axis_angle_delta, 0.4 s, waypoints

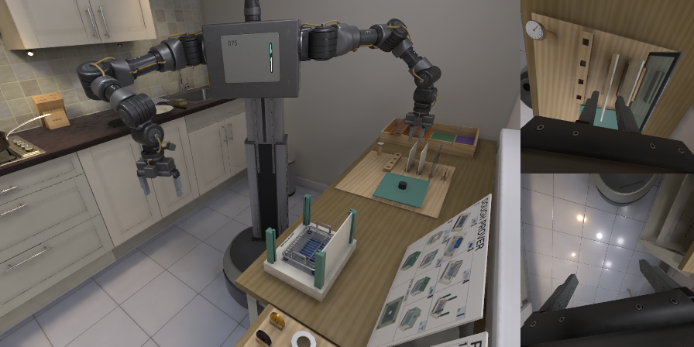R 490 -258 937, 0 0 -100, 0 100 0, 110. L -128 714 902, 0 0 -100, 47 88 0, 30. Base. Camera 1212 241 1413, -86 -19 -47, -18 98 -6

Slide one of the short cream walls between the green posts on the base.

right position: 0.0 0.0 0.0
left position: 0.1 0.2 -7.6; rotation: 0.71 0.70 0.09 0.3
base: 0.0 0.0 0.0
